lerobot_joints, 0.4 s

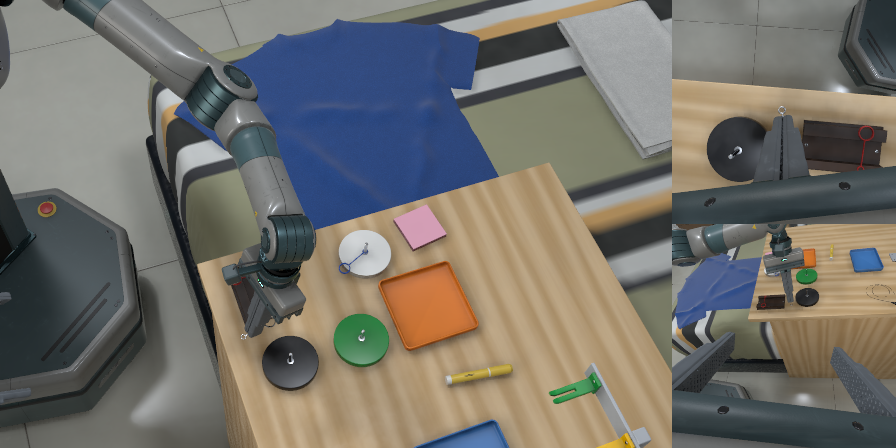R joints 34 54 5 123 -79 93 4, 518 -306 319, 35 68 -65, 75 -62 -25, 128. L joints 65 7 -54 60 -114 97 -72, 713 5 51, -11 -23 -97, -91 42 0, 0. Torso joints 703. Camera 1118 -542 1539, -23 46 -86, 85 53 6
{"right_j1.pos": 33.8, "right_j2.pos": 54.4, "right_j3.pos": 4.8, "right_j4.pos": 122.6, "right_j5.pos": -79.4, "right_j6.pos": 93.4, "right_j7.pos": 3.8, "right_grip.pos": 100, "left_j1.pos": 64.9, "left_j2.pos": 7.0, "left_j3.pos": -54.5, "left_j4.pos": 59.9, "left_j5.pos": -114.1, "left_j6.pos": 97.2, "left_j7.pos": -71.5, "left_grip.pos": 0, "t1.pos": 702.9}

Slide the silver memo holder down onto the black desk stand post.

{"right_j1.pos": 33.8, "right_j2.pos": 54.4, "right_j3.pos": 4.8, "right_j4.pos": 122.6, "right_j5.pos": -79.4, "right_j6.pos": 93.4, "right_j7.pos": 3.8, "right_grip.pos": 100, "left_j1.pos": 66.5, "left_j2.pos": 6.8, "left_j3.pos": -53.5, "left_j4.pos": 59.0, "left_j5.pos": -114.2, "left_j6.pos": 97.4, "left_j7.pos": -66.3, "left_grip.pos": 0, "t1.pos": 702.9}
